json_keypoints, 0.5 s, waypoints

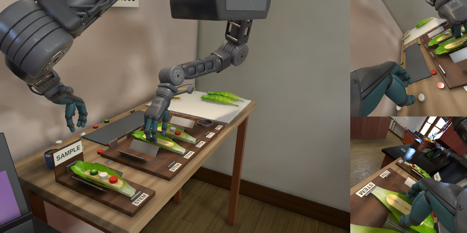R 159 88 56, 1 1 -100, -13 99 1, 48, tips 15 16 125, 24 78 126, 6 78 125, -10 40 66. L 372 272 95, -1 0 -100, -39 92 0, 30, tips 15 -24 125, 24 -69 126, 7 -70 126, -10 -40 66. Base. Camera -430 745 479, 57 -73 -37, -78 -62 2
{"right": {"points": [158.4, 86.7, 175.9, 163.6, 54.5, 55.5, 154.8, 121.6, 56.3], "thumb": [15.1, 15.6, 124.5], "index": [24.0, 78.3, 125.7], "middle": [6.3, 78.3, 125.3], "ring": [-9.9, 40.5, 65.6]}, "left": {"points": [372.6, 272.1, 214.8, 362.0, 294.8, 94.9, 381.5, 249.0, 94.8], "thumb": [14.8, -24.5, 124.7], "index": [23.9, -68.9, 125.8], "middle": [6.7, -69.5, 125.6], "ring": [-9.8, -40.4, 66.0]}, "base": [0.0, 0.0, 0.000]}

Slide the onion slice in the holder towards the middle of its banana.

{"right": {"points": [162.7, 63.7, 216.5, 161.5, 38.8, 96.3, 164.4, 91.0, 96.8], "thumb": [15.3, 24.1, 124.1], "index": [23.5, 70.0, 125.1], "middle": [6.3, 70.9, 124.8], "ring": [-9.9, 40.5, 65.8]}, "left": {"points": [372.4, 271.9, 214.9, 362.2, 294.8, 94.9, 381.4, 248.6, 94.9], "thumb": [14.9, -24.7, 124.8], "middle": [6.7, -69.4, 125.6], "ring": [-9.8, -40.4, 66.1]}, "base": [-0.2, -0.2, 0.001]}
